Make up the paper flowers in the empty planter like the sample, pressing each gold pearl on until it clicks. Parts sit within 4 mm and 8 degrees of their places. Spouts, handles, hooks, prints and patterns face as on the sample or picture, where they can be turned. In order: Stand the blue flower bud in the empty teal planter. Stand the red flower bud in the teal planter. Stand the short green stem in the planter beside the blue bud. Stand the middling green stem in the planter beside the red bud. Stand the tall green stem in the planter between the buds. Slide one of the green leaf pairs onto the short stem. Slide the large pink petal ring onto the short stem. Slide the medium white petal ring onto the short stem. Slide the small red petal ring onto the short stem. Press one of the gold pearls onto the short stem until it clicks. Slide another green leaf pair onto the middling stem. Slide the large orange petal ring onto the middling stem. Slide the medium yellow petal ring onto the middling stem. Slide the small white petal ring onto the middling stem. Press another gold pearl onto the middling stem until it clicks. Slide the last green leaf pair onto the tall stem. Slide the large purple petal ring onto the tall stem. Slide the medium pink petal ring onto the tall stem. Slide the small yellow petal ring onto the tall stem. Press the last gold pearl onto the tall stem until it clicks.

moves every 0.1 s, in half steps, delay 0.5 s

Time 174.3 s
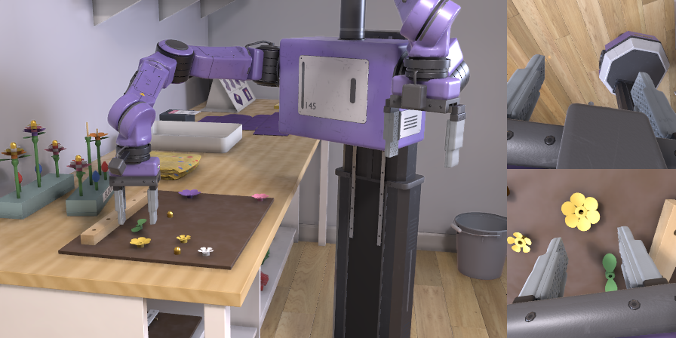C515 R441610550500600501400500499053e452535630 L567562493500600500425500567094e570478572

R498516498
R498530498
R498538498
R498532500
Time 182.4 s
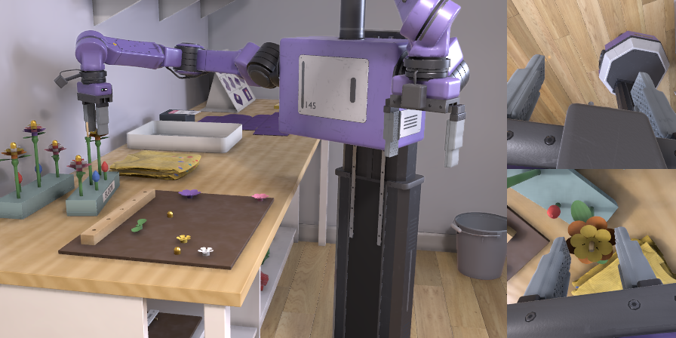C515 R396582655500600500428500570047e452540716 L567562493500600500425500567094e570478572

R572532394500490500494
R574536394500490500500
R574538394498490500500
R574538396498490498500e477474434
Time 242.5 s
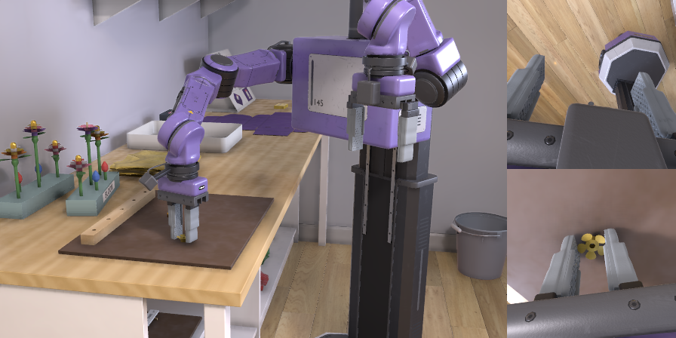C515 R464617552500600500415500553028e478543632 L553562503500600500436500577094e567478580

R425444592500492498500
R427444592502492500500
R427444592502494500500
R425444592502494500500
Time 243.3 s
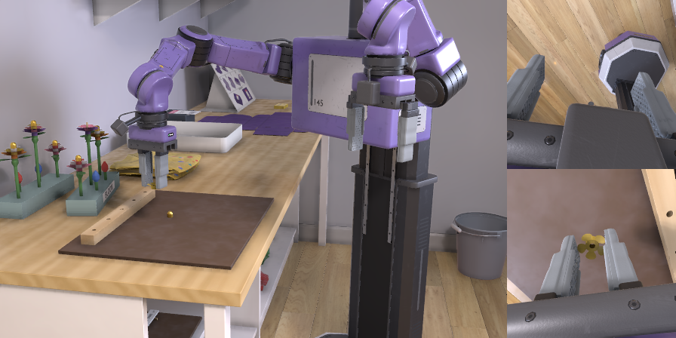C515 R445595576500600499412500547028e460526656 L553562503500600500436500577094e567478580

R426444590502492500500
R426444590500494500500
R426446590500494500500
R424448590500494500500
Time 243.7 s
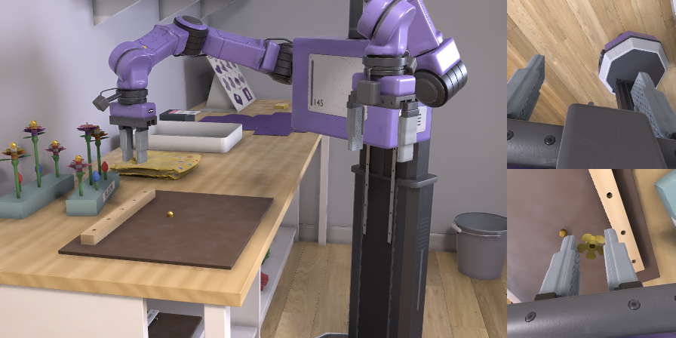C515 R431585592500600499410500544028e456521670 L553562503500600500436500577094e567478580

R424450590502492500500
R425460592502492500500
R426472588502494500500
R439486574500496500500
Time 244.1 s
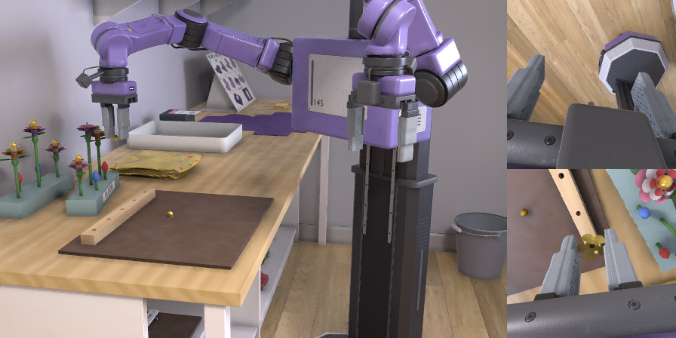C515 R417574610500600499408500539028e455516685 L553562503500600500436500577094e567478580

R455494555500496500500
R477498530
R491500511
hold
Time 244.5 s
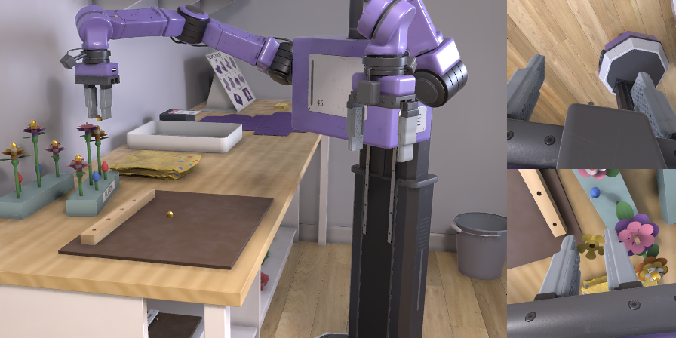C515 R405567625500600499406500535028e456514691 L553562503500600500436500577094e567478580

hold
R500500500
R500502500
R497508494
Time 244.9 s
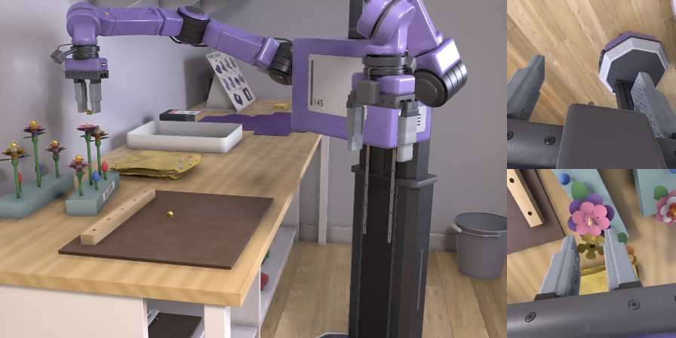C515 R397566634500600499406501533028e456514694 L552562503500600500436500577094e567478580

R497514486
R496518482502498500500
R496516484
R497516490
R498514496
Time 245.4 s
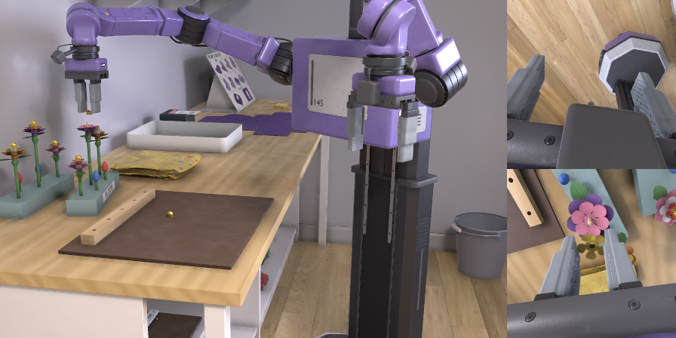C515 R397566634500600499406500533028e456514694 L553562503500600500436500577094e567478580

R500512498
R500510500
R500508500
R500504500
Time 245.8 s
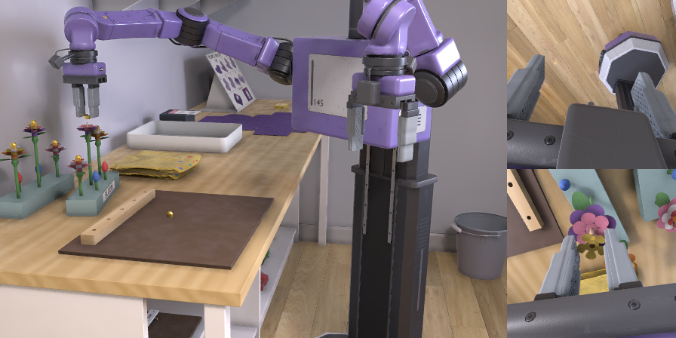C515 R397569631500600500405500533028e455515691 L553562503500600500436500577094e567478580

hold
hold
R500508500
R500514500
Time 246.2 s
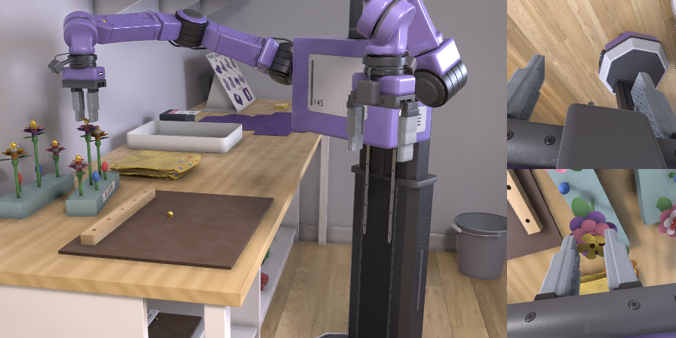C515 R396571631500600500405500532028e455517690 L553562503500600500436500577094e567478580

R500514500
R500508500498500500509
hold
hold
hold
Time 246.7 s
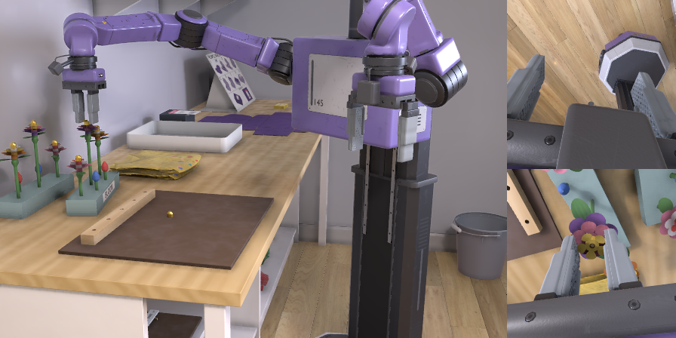C515 R396572631500600500405500532028e455517690 L553562503500600500436500577094e567478580

hold
hold
R502484500
R504466498
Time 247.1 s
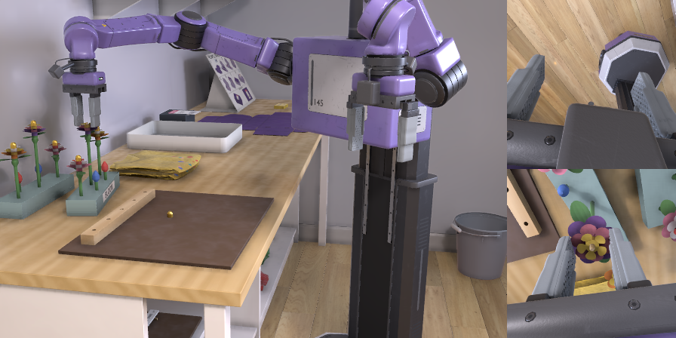C515 R396574631500600500405500532037e455518691 L553562503500600500436500577094e567478580

R517454488
R536456476
R560478460
R577506448502500500489
R585538441
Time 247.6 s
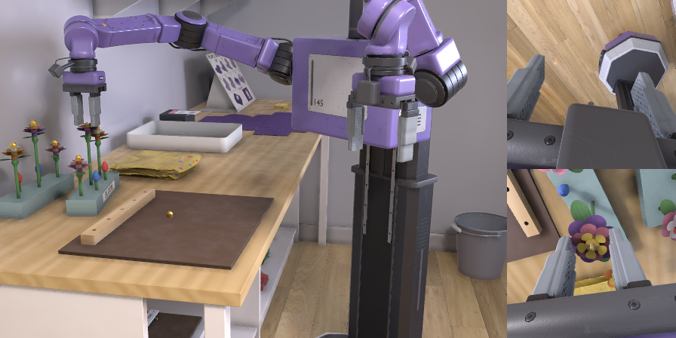C515 R396572631500600499405500532037e455518691 L552562503500600500436500577094e567478580

R583560444
R579574446
R577578448
R577580448
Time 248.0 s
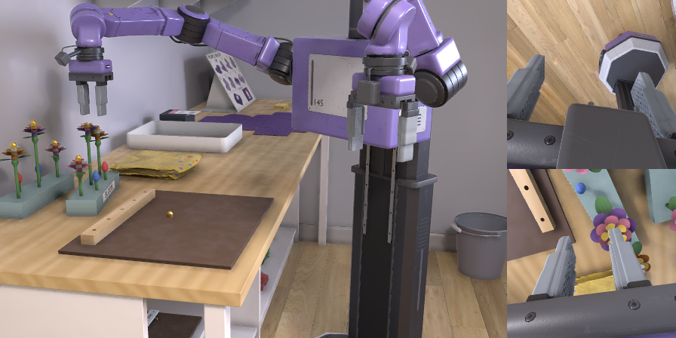C515 R403566626500600499405500532037e456514691 L553562503500600500436500577094e567478580

R577578448
R577578448
R575578448
R575578446
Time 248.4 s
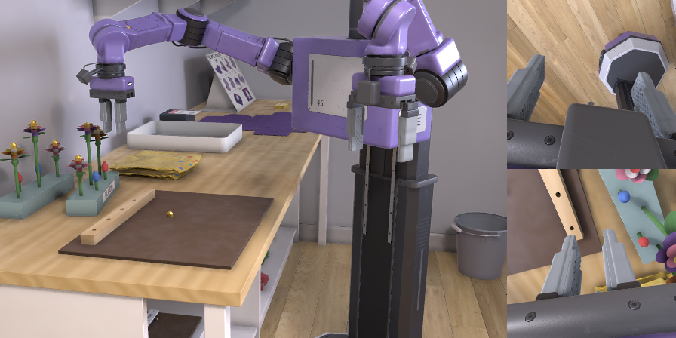C515 R418577616500600501405500532026e455515691 L553562503500600500436500577094e567478580

R575578448498500500500
R574576451
R570572453
R557558462
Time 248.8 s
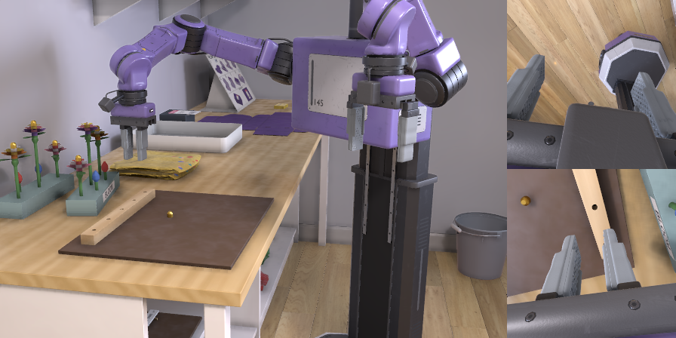C515 R433593605500600501405500532026e454521684 L553562503500600500436500577094e567478580

R539542472
R521522486
hold
hold
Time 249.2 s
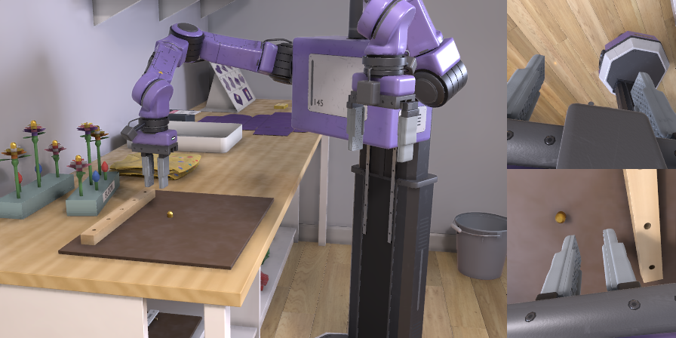C515 R445605597500600500405500532026e453525678 L553562503500600500436500577094e567478580

hold
R500500500
R500502500
R500516500
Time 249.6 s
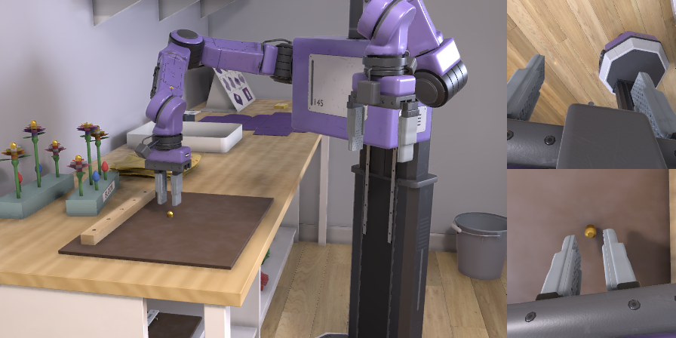C515 R452612592500600500405500533026e454529671 L553562502500600500436500577094e567478580

R500530500
R500538500
R500534498
R500522500
hold
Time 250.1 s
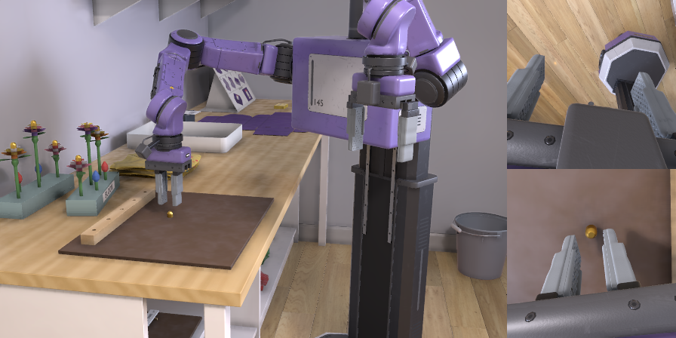C515 R452612592500600500405500532026e454530671 L553562503500600500436500577094e567478580

R500502500
hold
R500500500500500500481
hold
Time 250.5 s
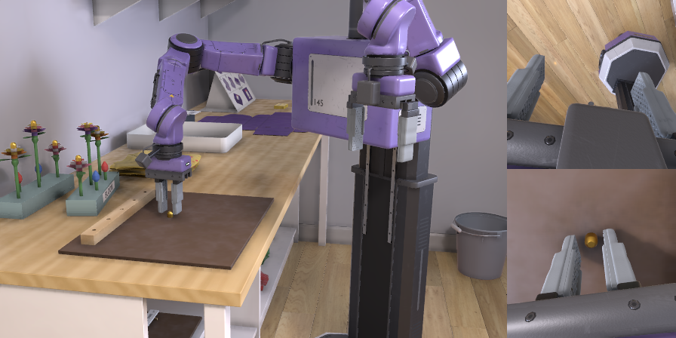C515 R452618592500600500405500533026e454533670 L553562503500600500436500577094e567478580

hold
hold
hold
hold
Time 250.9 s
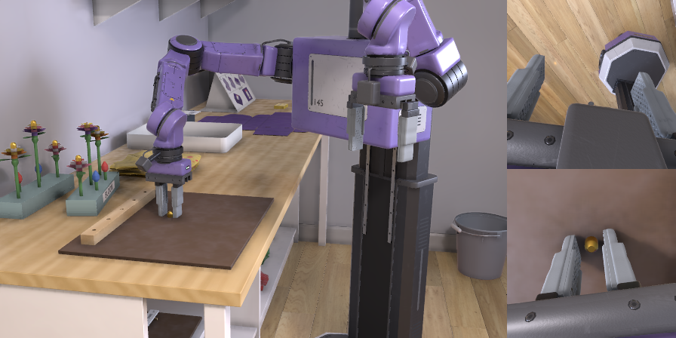C515 R452619592500600500405500532014e454533670 L553562503500600500436500577094e567478580

R500482500
R496460502
R481430514
R463412530
R440408546
R427412557
R420418562
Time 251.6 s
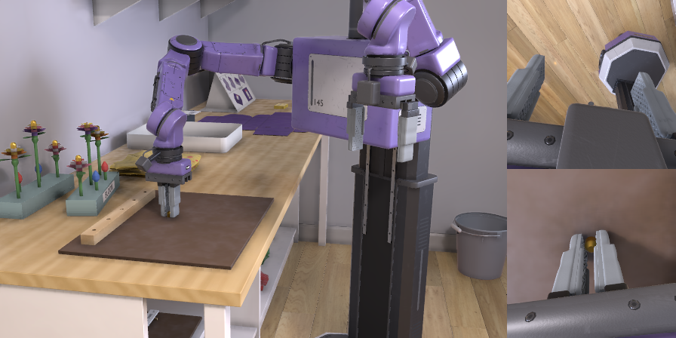C515 R452619592500600500405500533012e454533670 L553562503500600500436500577094e567478580

R418418562
R416420563
R416420563
R418420562
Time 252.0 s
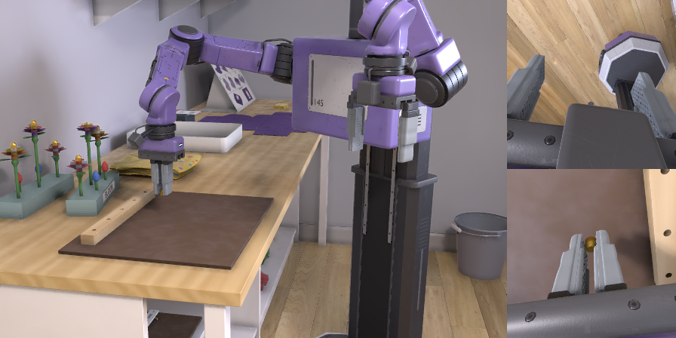C515 R446605596500600499405500532012e453526677 L553562502500600500436500577094e567478580

R418418562
R416420565
R414424565
R412438567
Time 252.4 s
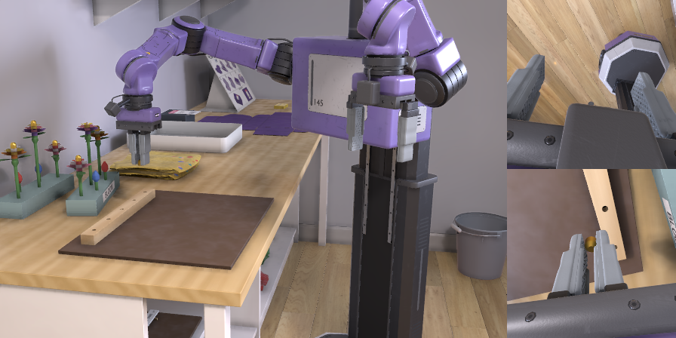C515 R431590607500600499405500533012e454520687 L553562503500600500436500577094e567478580

R412454567
R423476558
R442490542
R468498523
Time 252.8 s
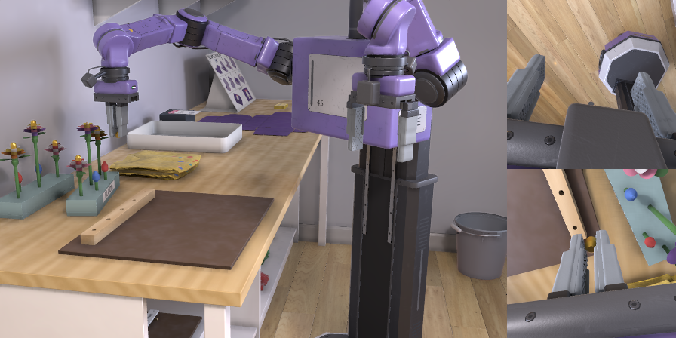C515 R417575619500600499405500532012e456516693 L553562503500600500436500577094e567478580

hold
hold
hold
hold
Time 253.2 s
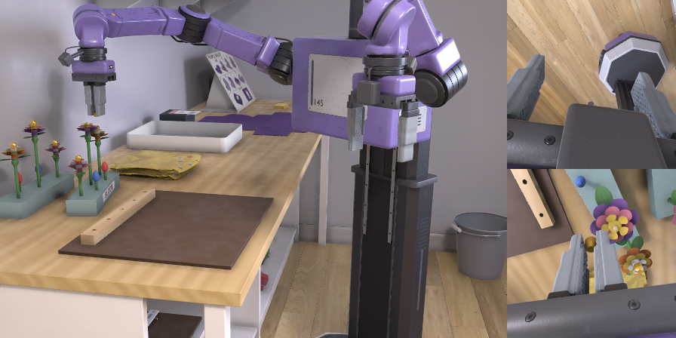C515 R401566631500600499405501533012e456514694 L553562503500600500436500577094e567478580

R497508494
R495516486
R494520482
R494518484
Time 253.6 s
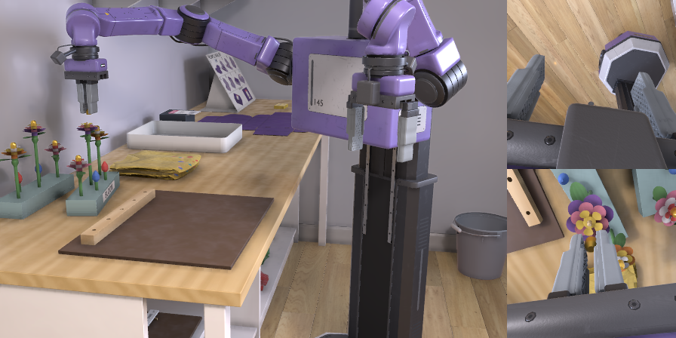C515 R397566634500600500405500532012e456514694 L553562503500600500436500577094e567478580

R497514490
R500512498
R500510500
R500508502
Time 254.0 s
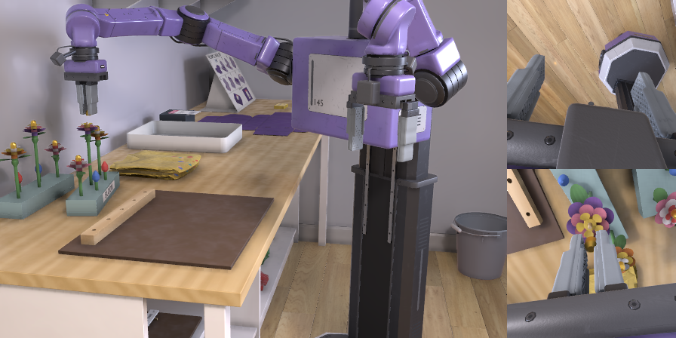C515 R397568632500600500405500533012e456515691 L553562503500600500436500577094e567478580

R500506500
hold
hold
hold
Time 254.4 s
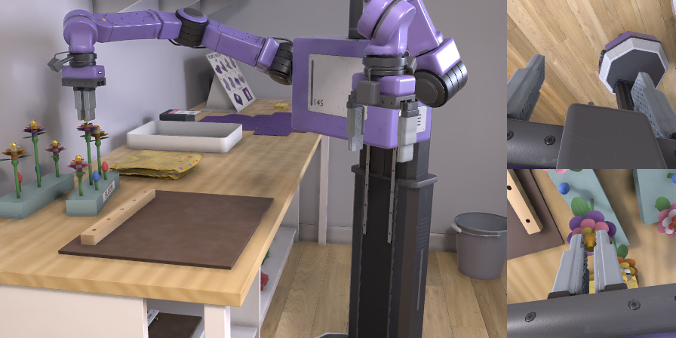C515 R396570631500600500405500533012e455516690 L553562503500600500436500577094e567478580

hold
R500506500
R500514500
R500518500
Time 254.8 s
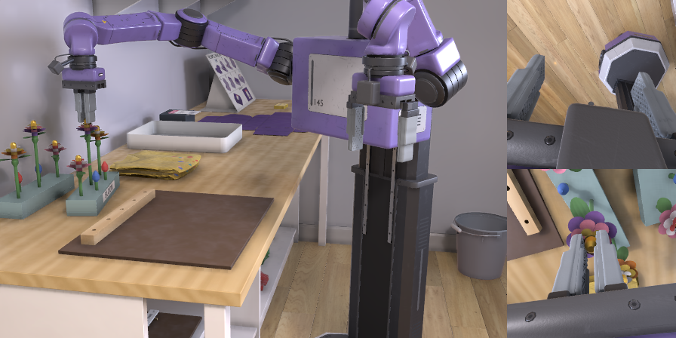C515 R396571631500600500405500532012e455516691 L553562503500600500436500577094e567478580

R500518500
R500520502
hold
R496520502
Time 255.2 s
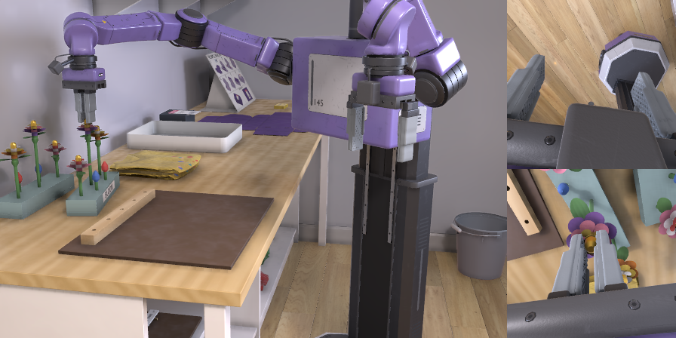C515 R396572631500600500405500532012e455516691 L553562503500600500436500577094e567478580

hold
hold
hold
R496506500
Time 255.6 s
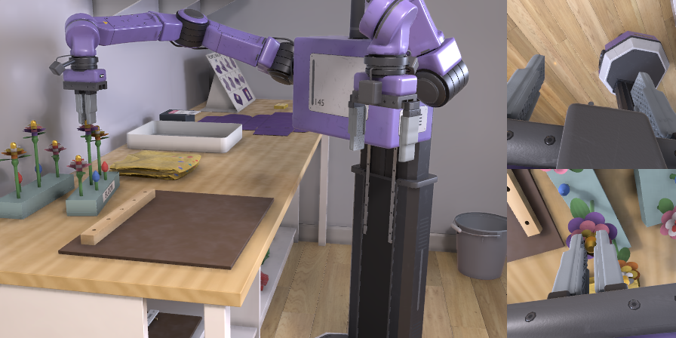C515 R397572631499600499405499533012e455517691 L553562503500600500436500577094e567478580

R496496502
hold
R498500500
hold
R502500500500500500512
hold
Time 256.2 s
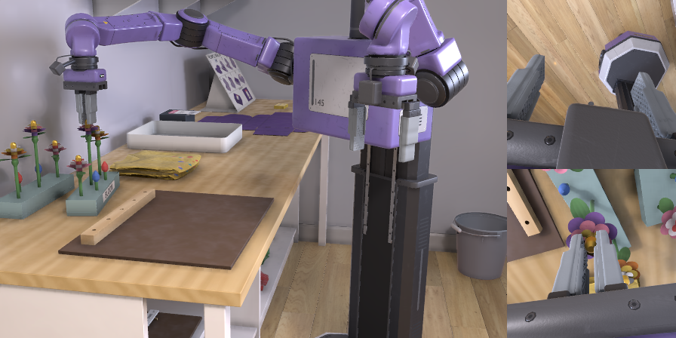C515 R397572631499600500405500533012e455517691 L553562503500600500436500577094e567478580

hold
hold
hold
hold
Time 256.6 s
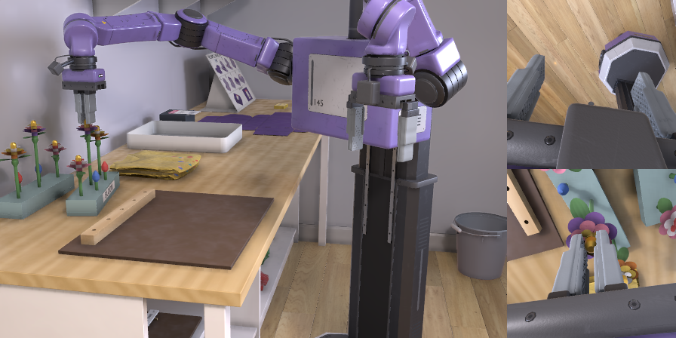C515 R396572631500600500405500533015e455517691 L553562503500600500436500577094e567478580

R502486500
R502470502
R515454507
R531448513
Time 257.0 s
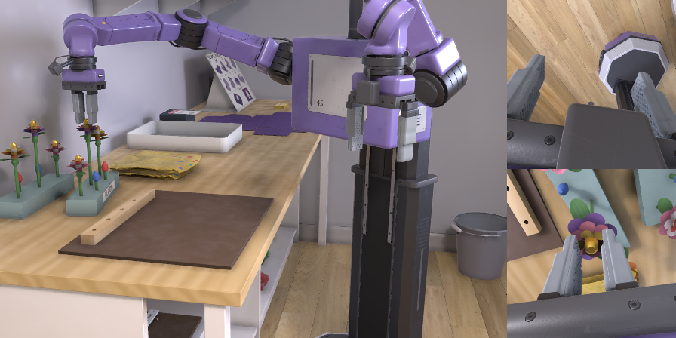C515 R396572631500600500405500533024e455517691 L552562503500600500436500577094e567478580

R559458526
R578474539
R595490547
R599496549500500500536
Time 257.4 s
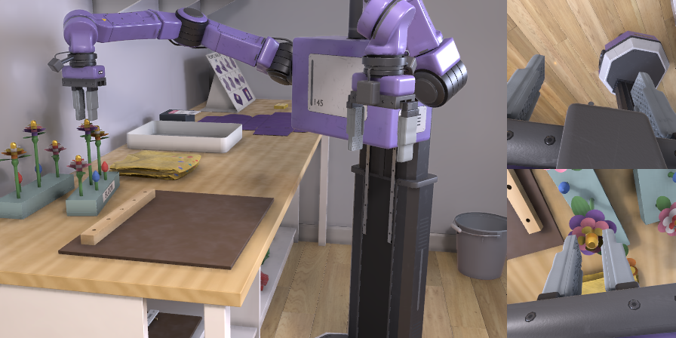C515 R396569631500600500405500533024e455516691 L552562503500600500436500577094e567478580

R599500547
R595500543
R576500535
R555500525e510522537
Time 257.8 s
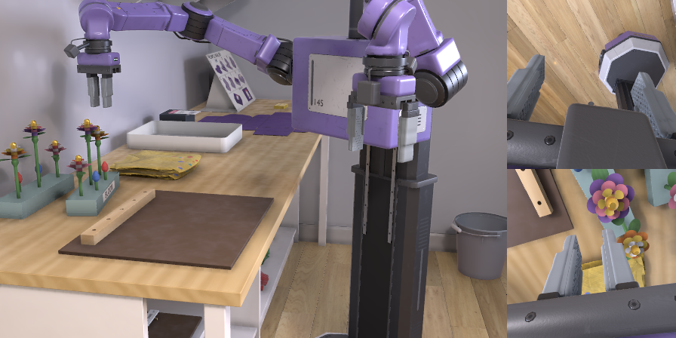C515 R407562636499600500405500533024e458512700 L553562502500600500436500577094e567478580

R529500513
hold
hold
hold
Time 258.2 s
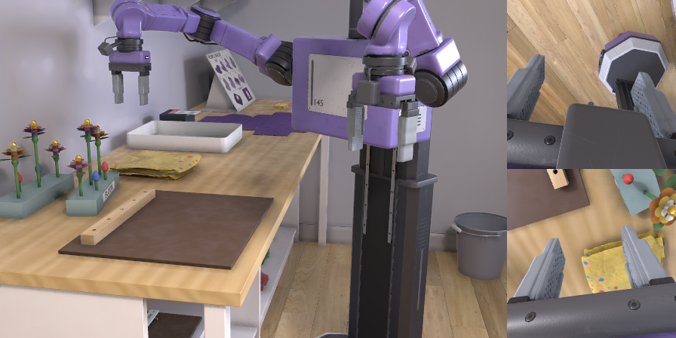C515 R424562644499600499405499533060e462514717 L553562503500600500436500577094e567478580

hold
hold
hold
hold
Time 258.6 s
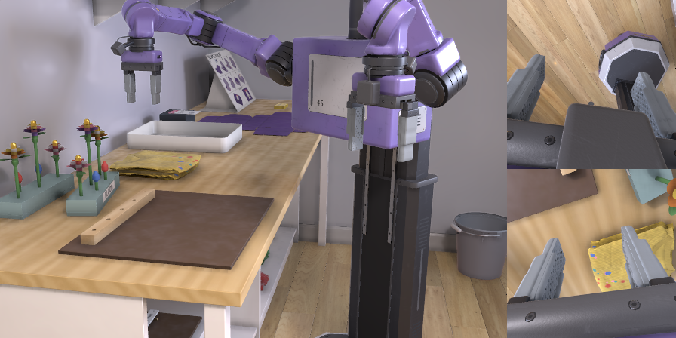C515 R429562646499600500405500533060e464517722 L553562503500600500436500577094e567478580

hold
hold
hold
hold
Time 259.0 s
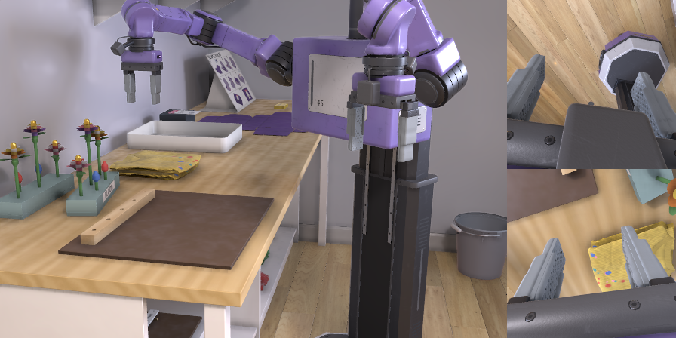C515 R429562646500600500405500533060e464517722 L553562503500600500436500577094e567478580

hold
hold
hold
hold
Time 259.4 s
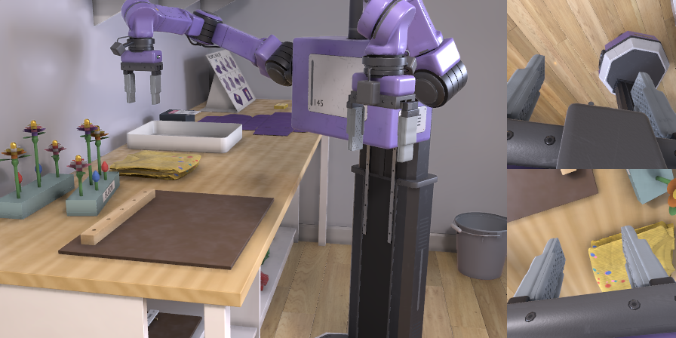C515 R429562646500600500405500533060e464517722 L553562503500600500436500577094e567478580

done
